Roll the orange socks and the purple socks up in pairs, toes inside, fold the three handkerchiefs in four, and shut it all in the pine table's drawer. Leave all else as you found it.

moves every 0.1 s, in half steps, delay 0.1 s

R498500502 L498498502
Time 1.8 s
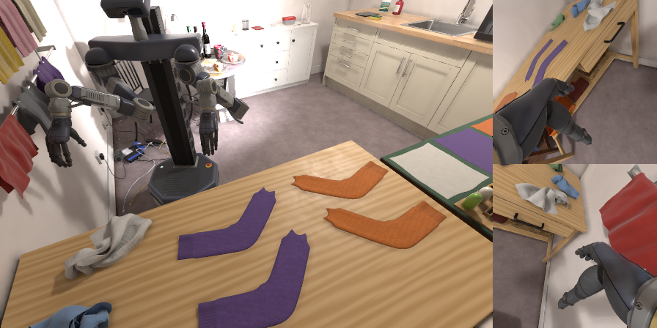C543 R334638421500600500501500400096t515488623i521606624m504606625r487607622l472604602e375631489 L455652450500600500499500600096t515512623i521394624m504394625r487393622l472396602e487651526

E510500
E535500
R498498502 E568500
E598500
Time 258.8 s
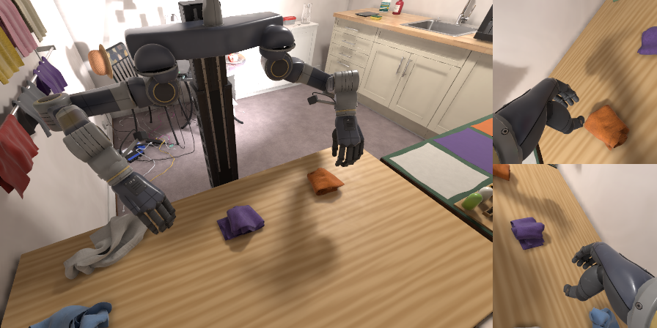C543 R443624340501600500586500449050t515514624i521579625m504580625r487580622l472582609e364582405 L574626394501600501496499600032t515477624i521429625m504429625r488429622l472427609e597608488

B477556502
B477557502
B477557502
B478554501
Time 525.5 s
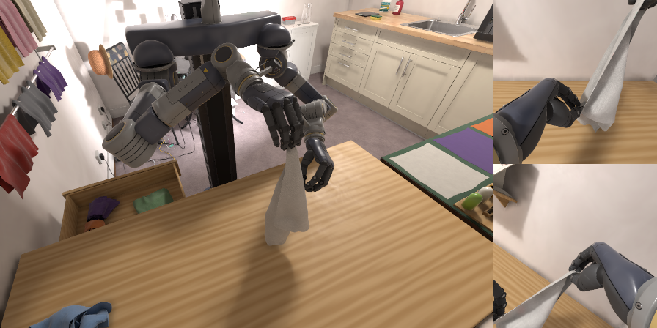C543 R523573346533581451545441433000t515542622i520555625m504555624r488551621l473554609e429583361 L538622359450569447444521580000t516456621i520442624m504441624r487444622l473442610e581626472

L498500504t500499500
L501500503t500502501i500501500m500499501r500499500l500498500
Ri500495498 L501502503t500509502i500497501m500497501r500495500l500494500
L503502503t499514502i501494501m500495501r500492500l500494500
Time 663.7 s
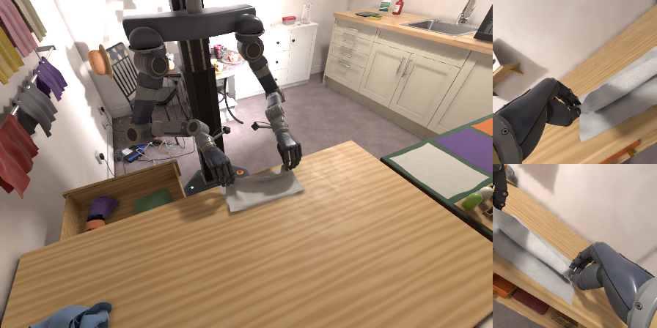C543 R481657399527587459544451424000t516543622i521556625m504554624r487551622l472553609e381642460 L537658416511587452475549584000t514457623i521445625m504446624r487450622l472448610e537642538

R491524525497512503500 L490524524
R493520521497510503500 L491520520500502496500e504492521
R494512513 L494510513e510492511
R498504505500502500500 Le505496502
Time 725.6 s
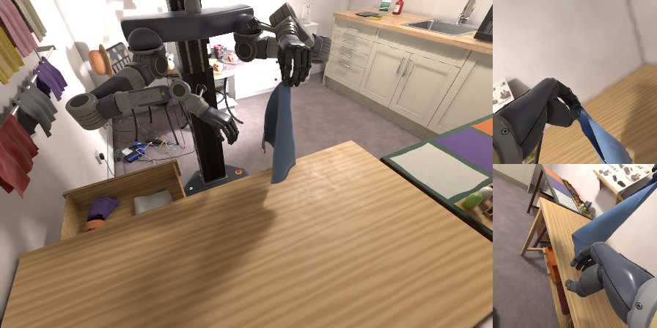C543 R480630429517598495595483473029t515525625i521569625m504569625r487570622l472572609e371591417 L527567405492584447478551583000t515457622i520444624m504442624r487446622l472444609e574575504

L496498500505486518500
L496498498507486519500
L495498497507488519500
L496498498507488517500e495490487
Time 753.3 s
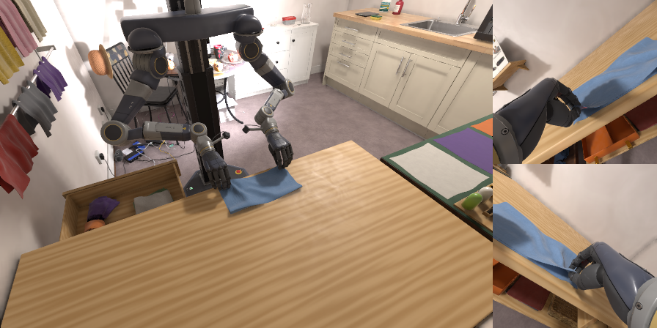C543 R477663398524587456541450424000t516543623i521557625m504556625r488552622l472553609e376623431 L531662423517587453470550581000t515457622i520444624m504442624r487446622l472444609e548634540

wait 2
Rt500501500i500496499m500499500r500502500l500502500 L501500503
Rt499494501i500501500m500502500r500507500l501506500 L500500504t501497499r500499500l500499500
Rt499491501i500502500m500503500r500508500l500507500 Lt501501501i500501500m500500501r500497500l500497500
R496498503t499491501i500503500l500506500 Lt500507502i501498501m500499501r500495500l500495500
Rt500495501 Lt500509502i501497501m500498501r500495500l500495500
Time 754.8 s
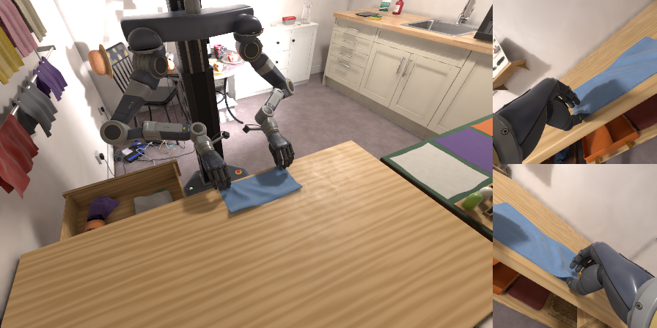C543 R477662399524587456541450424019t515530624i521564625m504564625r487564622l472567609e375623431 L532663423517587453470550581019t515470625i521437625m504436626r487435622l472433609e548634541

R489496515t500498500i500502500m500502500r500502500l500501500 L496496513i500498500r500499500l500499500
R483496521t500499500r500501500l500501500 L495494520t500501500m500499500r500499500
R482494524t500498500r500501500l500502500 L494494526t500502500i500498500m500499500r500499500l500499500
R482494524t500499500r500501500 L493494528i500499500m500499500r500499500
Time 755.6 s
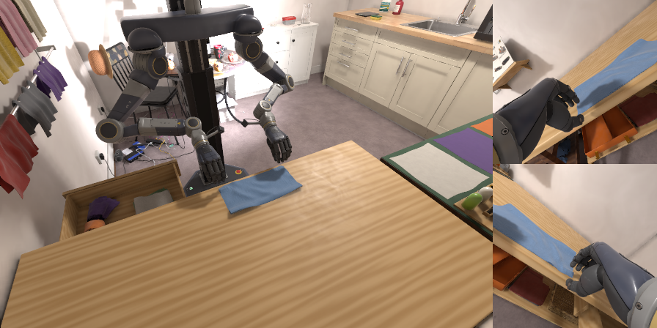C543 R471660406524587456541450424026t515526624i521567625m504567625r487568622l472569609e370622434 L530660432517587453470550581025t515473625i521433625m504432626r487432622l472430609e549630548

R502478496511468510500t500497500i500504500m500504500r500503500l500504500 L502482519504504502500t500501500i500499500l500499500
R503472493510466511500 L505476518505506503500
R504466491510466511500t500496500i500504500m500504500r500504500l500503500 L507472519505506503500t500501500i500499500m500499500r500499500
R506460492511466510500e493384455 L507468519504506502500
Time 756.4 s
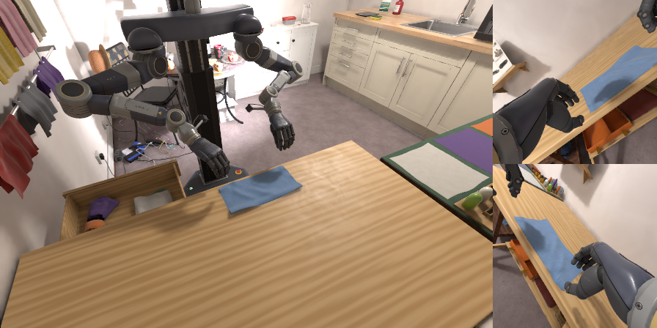C543 R473647403524595481580469449040t515519624i521574625m504574625r487575622l472577609e366581418 L533649440512590457476544586028t515475625i521431625m504431626r487431622l472429609e559616553

Re484528510
Re482548514
R500496500502496501500t500498500i500502500m500502500r500502500l500502500e489526508 L499496502t500501500m500499500r500499500
R503486499505482507500e514440489 L504488506502502501500e503496499
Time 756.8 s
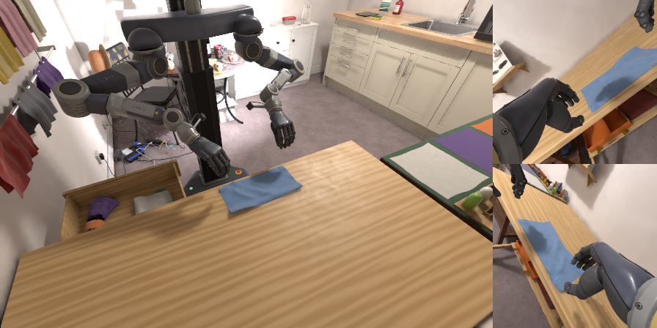C543 R473646403525596484582470451041t515519624i521574625m504575625r487575622l472578609e364581419 L533648440512590458476544587029t515475625i521431625m504431626r487431622l472429609e561614554

R504478495506474510500e538380481 L506482510504504502500e521464503
R504482495505484504500 L505488509e520462501
Le508486502
hold
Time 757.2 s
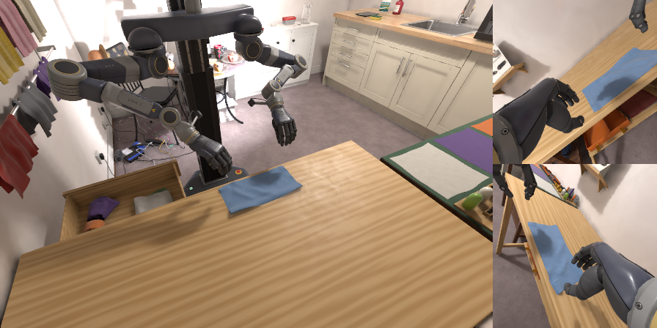C543 R474643402522597490589476461044t515517624i521576625m503576625r487577622l472579609e369565417 L534646442510591459477542588030t514476625i521431625m504430626r487430622l472429609e563609554

L497498501
hold
R499498502
Re497508501
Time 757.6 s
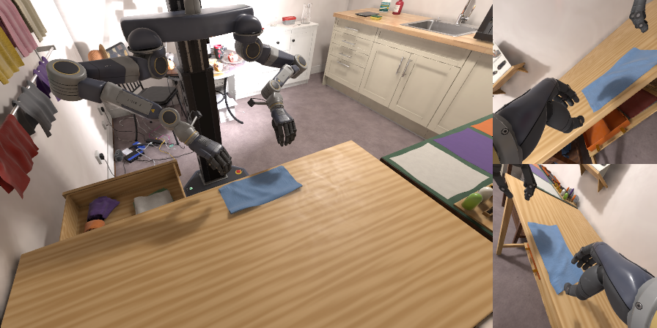C543 R474643402522597490589476461044t515517624i521576625m503576625r487577622l472579609e369565417 L534646442510591459477542588030t514476625i521431625m504430626r487430622l472429609e563609554

Re492528503
Re484544506
Re480552508
Re484558510
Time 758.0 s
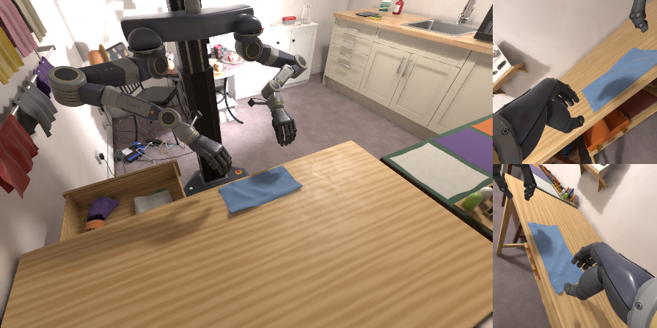C543 R474642402522597490589476461044t515517624i521576625m503576625r487577622l472579609e366571418 L534646442510591459477542588030t514476625i521431625m504430626r487430622l472429609e563609554

Re485562513
Re486566515
Re491570518 L499498502
Re494576522
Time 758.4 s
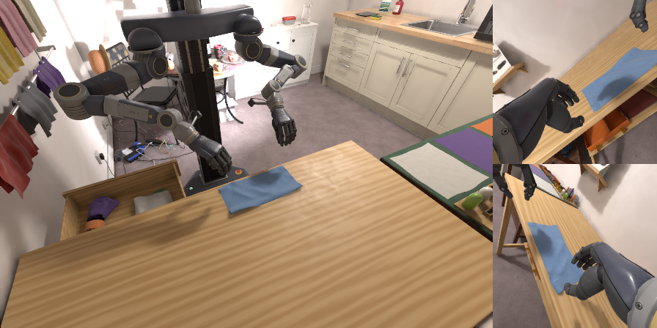C543 R474642402522597490589476461044t515517624i521576625m503576625r487577622l472579609e362584421 L534646442510591459477542588030t514476625i521431625m504430626r487430622l472429609e563609554

Re497578525
R502500501500498500500e505572522
R515504496500490504500e520530496
R532510489499478506500
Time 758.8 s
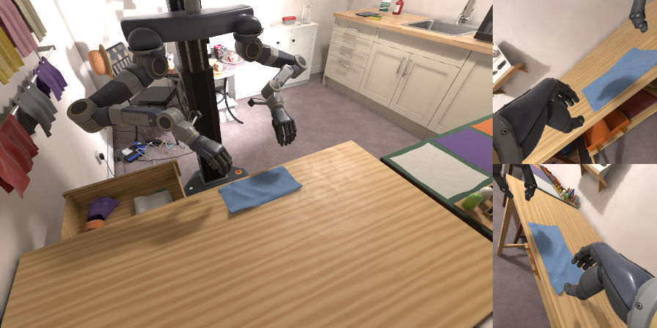C543 R475643402522597491589476462044t515517624i521576625m503576625r487577622l472579609e361600426 L534646442510591459477542588030t514476625i521431625m504430626r487430622l472429609e563609554

R546514482498474508500
R554514479498474508500
R559512479498472508500
R561512478499472506500
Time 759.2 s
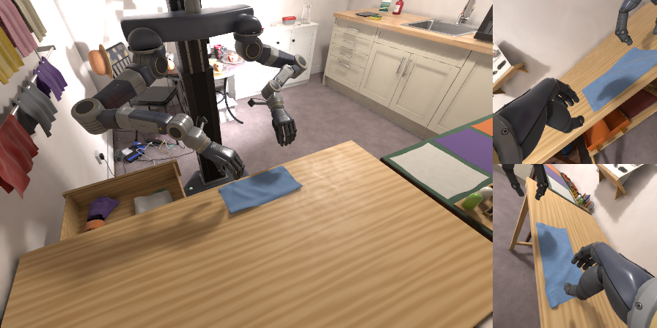C543 R485646398517598494596482480044t515517624i521576625m503576625r487577622l472579609e372596418 L534646442510591459477542588030t514476625i521431625m504430626r487430622l472429609e563609554

R561514478499474506500
R561516478500474509500
R561516478500472509500
R560516477499472506500
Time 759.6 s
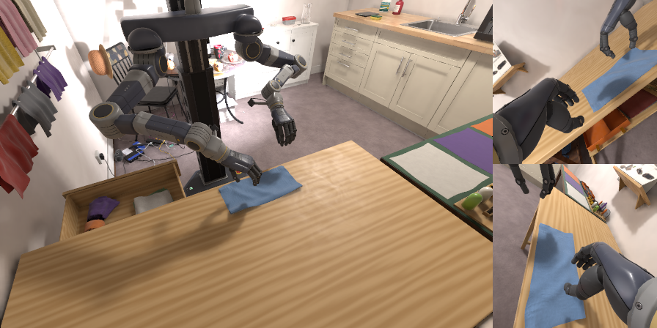C543 R499649393512599498599488501044t515517624i521576625m503576625r487577622l472579609e389596411 L534646442510591459477542588030t514476625i521431625m504430626r487430622l472429609e563609554

R554518479497474505500
R551518482498474508500
R543518485498472508500
R535518488499472506500l500499500
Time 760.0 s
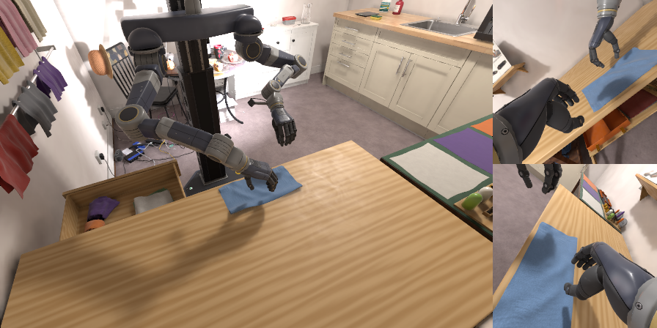C543 R511654388506600500597494522044t515517624i521576625m503576625r487577622l472579609e409598409 L534646442510591459477542588030t514476625i521431625m504430626r487430622l472429609e563609554

R525518490499474506500
R514518493499476506500
R505518498498484504500
R500520500
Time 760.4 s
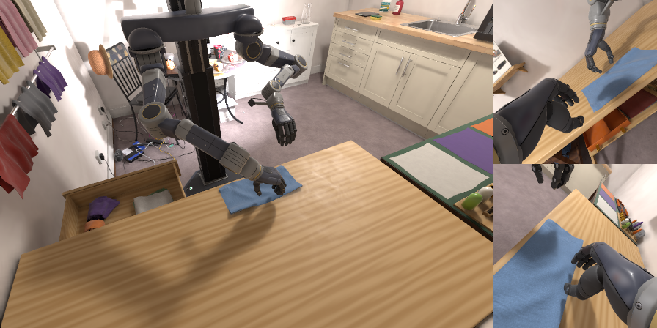C543 R516658386501600501592499540044t515517624i521576625m503576625r487577622l472579609e426598412 L534646442510591459477542588030t514476625i521431625m504430626r487430622l472429609e563609554

R496524500
R496524500
R497520501500500500500e512502503
R499518502
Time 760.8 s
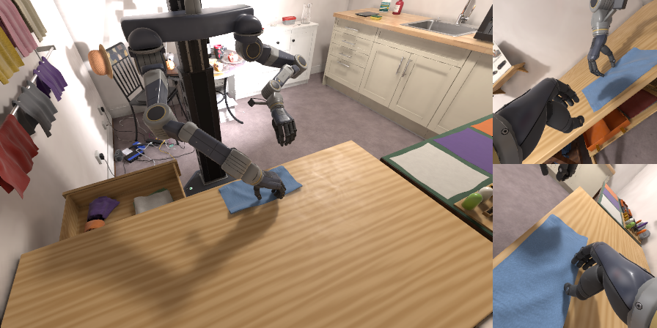C543 R516663386501600501591499541044t515517624i521576625m503576625r487577622l472579609e429600413 L534646442510591459477542588030t514476625i521431625m504430626r487430622l472429609e563609554

R497510501
hold
Rt500501500
R497504501
hold
Rm501500500
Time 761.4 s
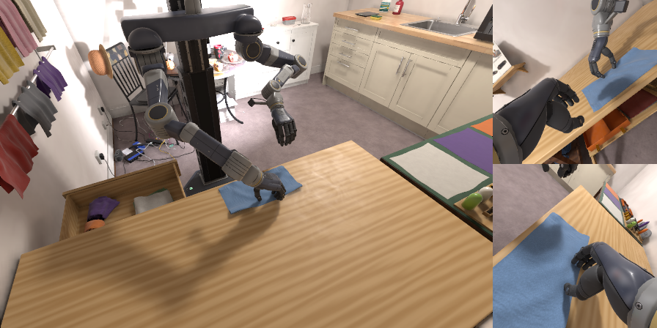C543 R516665386501600500591499541045t515517624i521576625m504576625r487577622l472579609e430600414 L534646442510591459477542588030t514476625i521431625m504430626r487430622l472429609e563609554

Rt500502500i500499500r500494500l500495500
R499504502t500506500i500497500m500499500
R501504503t500511499i499495500m500497500
R502504505t500512499i499495500
R502506505501500498500t501511498i500495499m500496499r500498500l501497500
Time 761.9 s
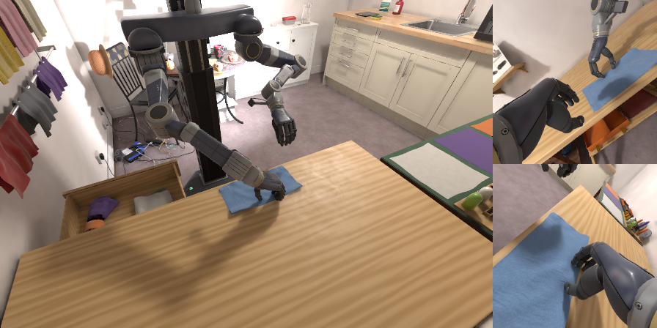C543 R516665386500600500591500541040t515520624i521574625m504575625r487572622l472574609e431600414 L534646442510591459477542588030t514476625i521431625m504430626r487430622l472429609e563609554

Rt501508499i500494499m500496500r500496500l501496500
R499504502m500496500r500496500l500495500
R501504503t500504500i500496500m500497500r500497500
Rt500504500i500496500m500497500r500497500l500497500
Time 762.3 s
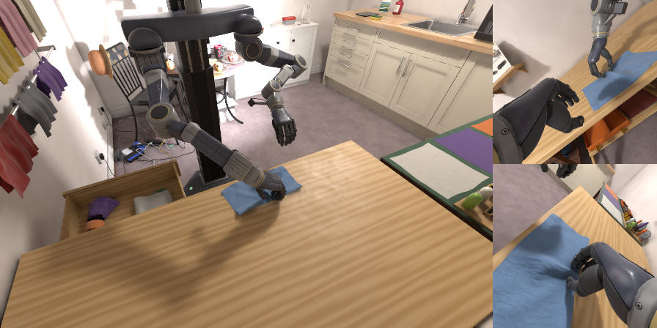C543 R517665387501600501591498541023t516531623i521568624m504570624r487568622l473570609e431600414 L534646442510591459477542588030t514476625i521431625m504430626r487430622l472429609e563609554

R498504504501500498500t500504499m500497500r500497500l500497500
R500504504t500504499i500496499m500497500r500497500l500497500
Rt500503499m500497500r500497500l500497500
R499504502i500497500r500497500
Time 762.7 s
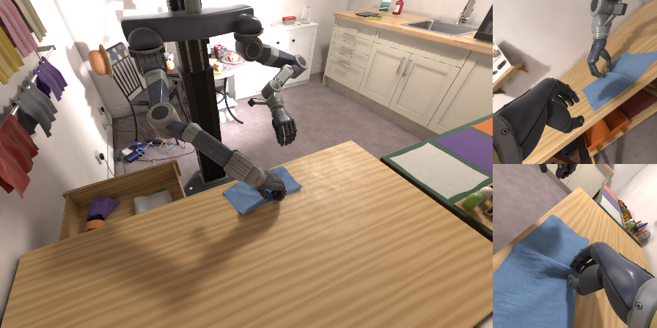C543 R518665387502600501591497541015t516535622i521564624m504566624r487564622l472566610e432600414 L534646442510591459477542588030t514476625i521431625m504430626r487430622l472429609e563609554

R501502503t500502500l500498500
R500502504500500500500i500498500m500499500
Rt500503500i500498500m500499500r500498500l500498500
R499504502m500498500l500498500
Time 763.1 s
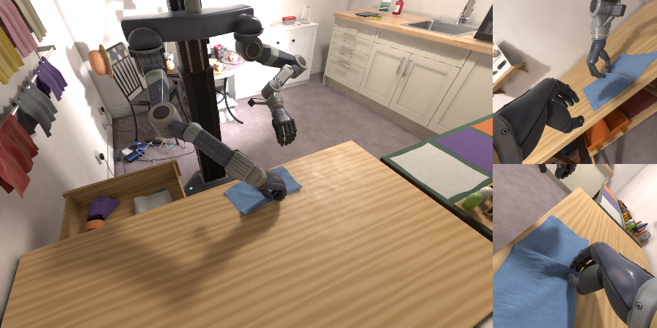C543 R519665387503600501591497541011t516537622i521561624m504564624r487562622l472564610e432600415 L534646442510591459477542588030t514476625i521431625m504430626r487430622l472429609e563609554

R501504503t500503500i500498500r500498500
R500504504500500500500m500498500l500498500
R500504504501500498500t500503499i500498500m500498500r500498500
R500504504t500504499i500497500m500498500l500498500
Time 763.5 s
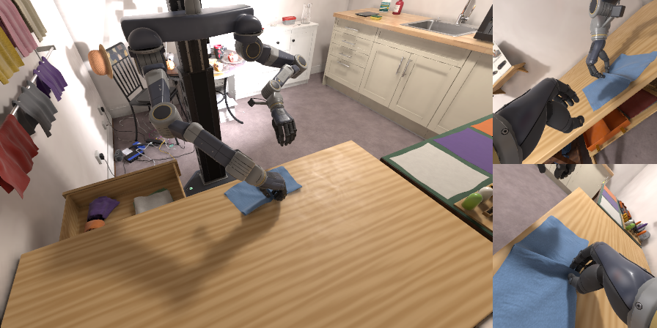C543 R519665388503600501591497541008t516538622i521560624m504562624r487559622l472562609e433600415 L534646442510591459477542588030t514476625i521431625m504430626r487430622l472429609e563609554

Rm500498500r500498500
Rm500498500
Rt500504499i500498499r500498500l500499500
Rm500498500l500498500
hold
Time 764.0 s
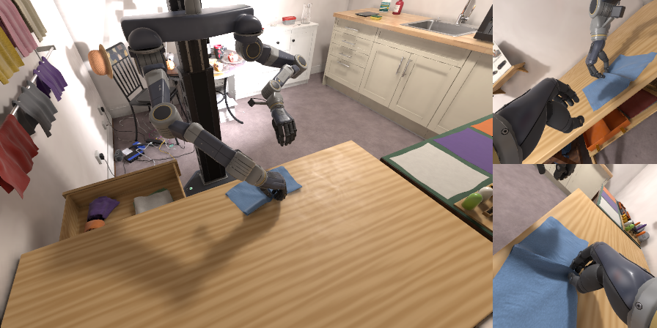C543 R520665388504600502591496541004t516539622i521558624m504560624r487556622l472559610e433601415 L534646442510591459477542588030t514476625i521431625m504430626r487430622l472429609e563609554

R499504502
Ri500497500
R498504504t500504499
R500504504
R501504503500500500500t500505499m500498500r500499500l501499500
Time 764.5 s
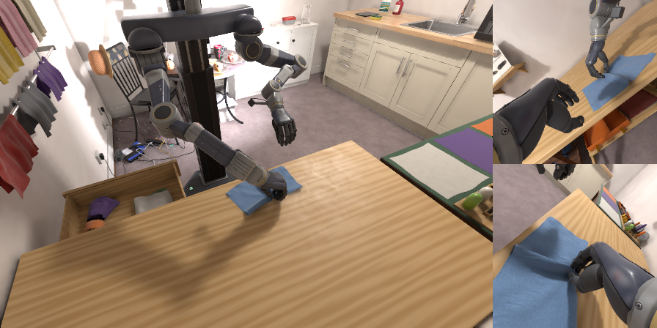C543 R520665388504600502591496541004t516539622i521557624m504559624r487556622l472558609e433601415 L534646442510591459477542588030t514476625i521431625m504430626r487430622l472429609e563609554

R501506503i500497499
hold
Rt500506498m500498499r500499500l500499500
R496506503
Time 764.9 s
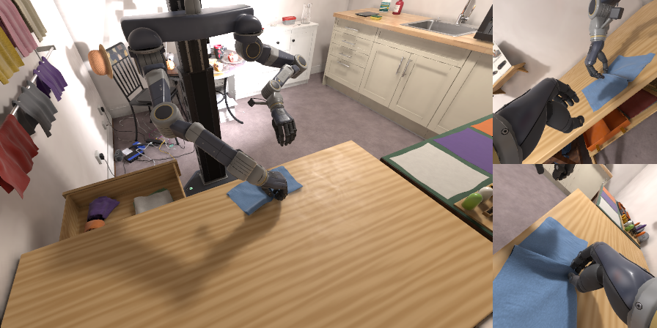C543 R521665388504600502591496541003t516540622i521557624m504558625r487555622l473556609e434601415 L534646442510591459477542588030t514476625i521431625m504430626r487430622l472429609e563609554

Rr500499500
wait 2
R496504503
R496502503
R496500503t499503500i500498500m500499500r500501500l500501500
R496498503t499496501i500503500m500502500r500506500l500506500
R497496501t499492502i500505501m500504501r500508500
R497494501t499491502i500506501m500505501r500508500l500508500
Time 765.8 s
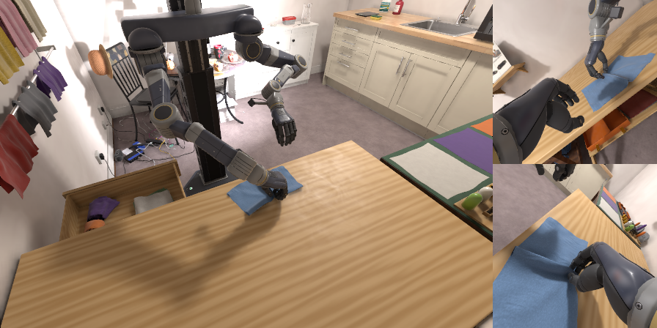C543 R521665388504600502591496541005t516538623i521558625m504559625r487557622l473559609e434601415 L534646442510591459477542588030t514476625i521431625m504430626r487430622l472429609e563609554

R495492506500498500500t499489501i500507501m500506501r500507500l500507500
R491490509500496500500t500494500i500504500m500503500r500504500
R488490512499496502500t500494500i500505500m500505500r500505500l500506500
R486492515499496502500t500498500i500502500m500503500r500503500l500503500
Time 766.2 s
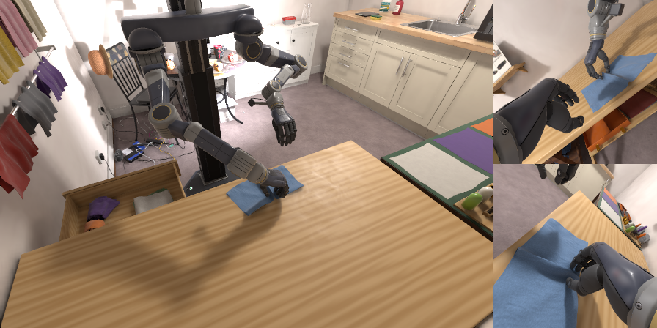C543 R520663389503600502590496543022t515528624i521565625m504565625r487565622l473567610e432600415 L534646442510591459477542588030t514476625i521431625m504430626r487430622l472429609e563609554

R486494515499496502500t500497500i500504500m500504500r500504500l500504500
R486498515499496502500t500497500i500503500m500503500r500503500l500503500
R484498519500496500500r500503500
R482500520500496500500t500497500i500502500m500502500r500502500l500502500
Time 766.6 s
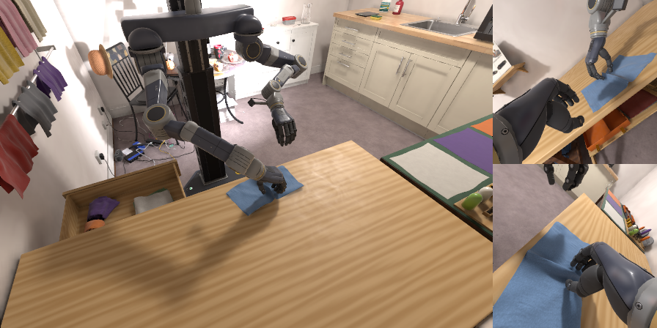C543 R518663393502600501589498546030t515524624i521569625m504569625r487570622l472572610e428600413 L534646442510591459477542588030t514476625i521431625m504430626r487430622l472429609e563609554

R482500518499494502500m500502500e483494494
R482498518499494502500t500498500i500502500m500502500r500502500l500502500e487494494
R485496517
R486500515500496500500
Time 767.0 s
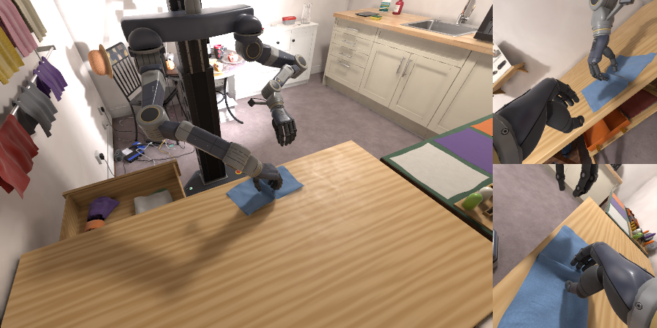C543 R514663397501600500587499549034t515522624i521571625m504572626r487572622l472574610e424600412 L534646442510591459477542588030t514476625i521431625m504430626r487430622l472429609e563609554

hold
R496498503
hold
hold
R497504501
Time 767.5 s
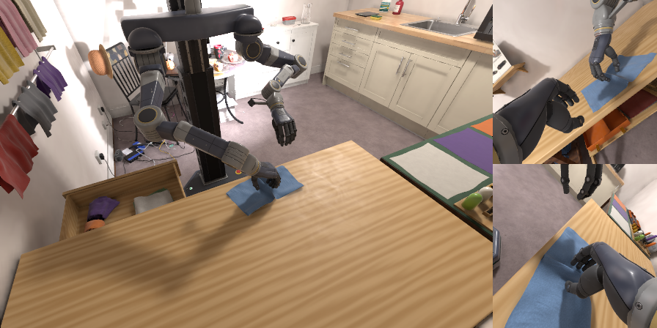C543 R513663398501600500586499550035t515522624i521572626m504572626r487573622l472574610e422601412 L534646442510591459477542588030t514476625i521431625m504430626r487430622l472429609e563609554

R497508501
R499508502
R499506502
R497506501
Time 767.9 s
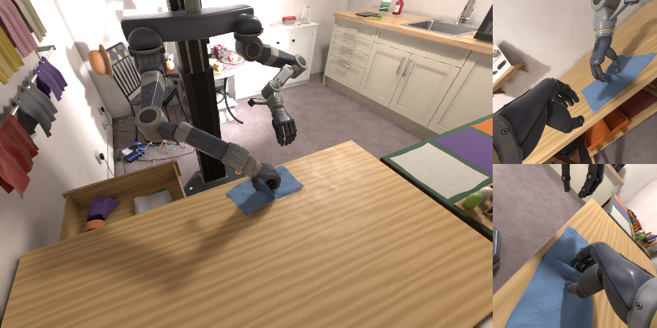C543 R513664398501600500586499550035t515522624i521572626m504572626r487573622l472574610e422602412 L534646442510591459477542588030t514476625i521431625m504430626r487430622l472429609e563609554

R497504501t500502500i500499500m500499500r500496500l500497500
R499504502r500498500l500499500
Rt500501500r500497500l500497500
R501504503t501506499i500497499m500498499r500495500l500495500
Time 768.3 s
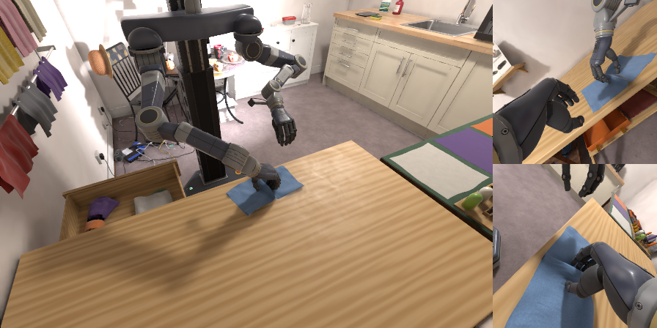C543 R513665398501600500586499550035t515522624i521571625m504571625r487570622l472573610e422602412 L534646442510591459477542588030t514476625i521431625m504430626r487430622l472429609e563609554

Rt501510498i500495499m500497499
R501504503501500498500t501513498i499494499m500497499
R500504504
R502502505t500507499i500497500m500498500r500498500l500498500
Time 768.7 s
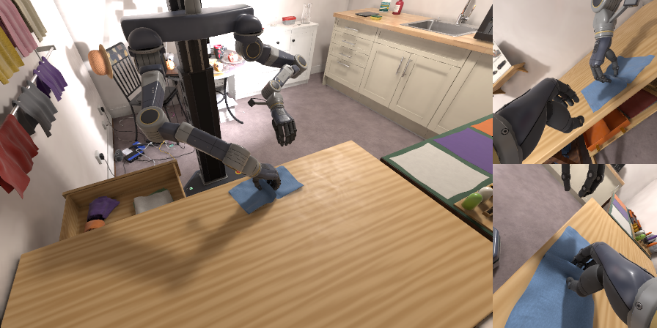C543 R514665398501600500586499550021t516531623i521566624m504568624r487566622l472568610e423602412 L534646442510591459477542588030t514476625i521431625m504430626r487430622l472429609e563609554

Ri500497500m500497500l500497500
R501502503501500498500t500504499i500497500m500497500r500497500l500497500
R500502504i500497499m500497500r500497500l500497500
R500502504t500503499i500497499r500497500l500497500
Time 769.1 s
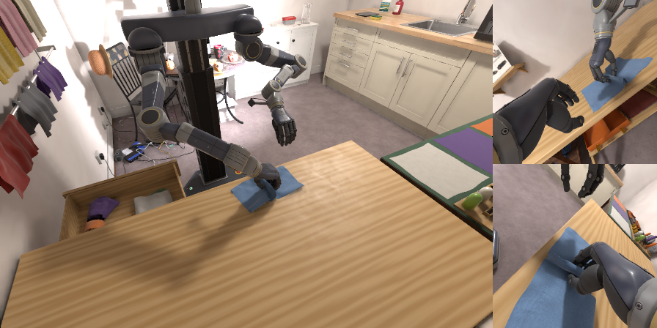C543 R515665399502600501586498550013t515536622i521562624m504565624r487563622l472565610e423603413 L534646442510591459477542588030t514476625i521431625m504430626r487430622l472429609e563609554

R501502503t500503500m500498500
R501502503
R501502503501500498500i500498500m500499500r500499500l500499500
R501502503t500502499m500499500r500498500l500499500
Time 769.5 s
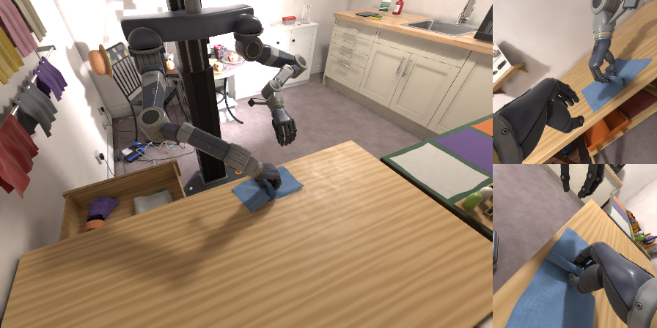C543 R515665399502600501586497550008t516538622i521560623m504563624r487561622l472562610e424603413 L534646442510591459477542588030t514476625i521431625m504430626r487430622l472429609e563609554

R500502504t500503499i500498500m500498500l500498500
R502502505i500498500r500498500
hold
R503502504
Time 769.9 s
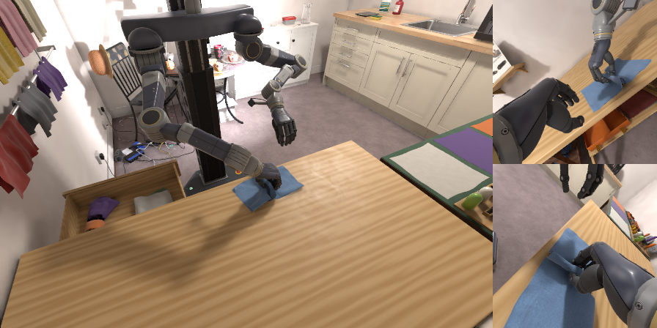C543 R516665400503600501586497550005t515540621i521558624m504561624r487559622l472561610e424603413 L534646442510591459477542588030t514476625i521431625m504430626r487430622l472429609e563609554

R503502504503500499500t500503500i500499500m500499500r500499500l500499500
hold
R500502504
Rt501503499i500498500m500498500r500499500l501499500
